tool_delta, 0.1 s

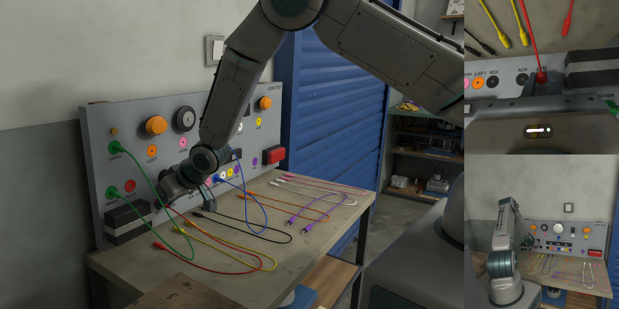R -172 360 784, -56 71 43, -61 0 -79, 23. Base. Camera 453, 0 29 96, 100 0 0

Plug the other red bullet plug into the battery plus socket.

R500500497500500500500 B500500500
